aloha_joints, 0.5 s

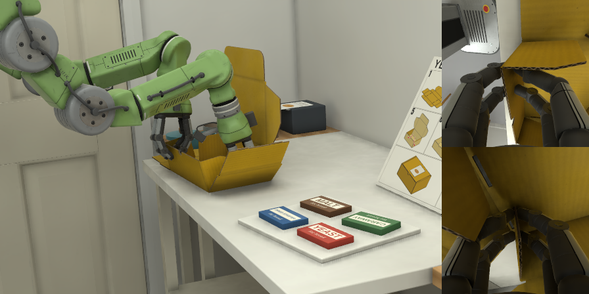R joints -15 10 15 79 143 106 83, 571 -82 24, 27 2 -96, 20 98 8, 0, tips 18 -7 146, 18 7 147, -18 8 147, -18 -6 146. L joints -9 -15 56 62 140 138 -39, 438 87 52, -13 -18 -97, 99 0 -13, 0, tips 19 3 144, 18 -9 146, -18 -8 147, -18 5 144. Torso joints 796. Base. Camera 11 -1593 467, 30 92 -23, 94 -33 -7
[-0.165, -0.270, 0.977, 1.082, 2.439, 2.407, -0.679, 0.00, 0.019, 0.003, 0.144, 0.018, -0.009, 0.146, -0.018, -0.008, 0.147, -0.018, 0.005, 0.144, -0.255, 0.177, 0.253, 1.375, 2.503, 1.857, 1.444, 0.00, 0.018, -0.007, 0.146, 0.018, 0.007, 0.147, -0.018, 0.008, 0.147, -0.018, -0.006, 0.146, 0.796, 0.000, 0.000, 0.000]

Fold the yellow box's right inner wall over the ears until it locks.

[-0.170, -0.258, 0.961, 1.065, 2.438, 2.399, -0.677, 0.02, 0.019, 0.007, 0.145, 0.018, -0.011, 0.146, -0.018, -0.010, 0.147, -0.018, 0.009, 0.145, -0.252, 0.188, 0.242, 1.355, 2.513, 1.848, 1.450, 0.00, 0.019, 0.002, 0.142, 0.018, -0.004, 0.142, -0.018, -0.006, 0.141, -0.018, 0.001, 0.143, 0.795, 0.000, 0.000, 0.000]
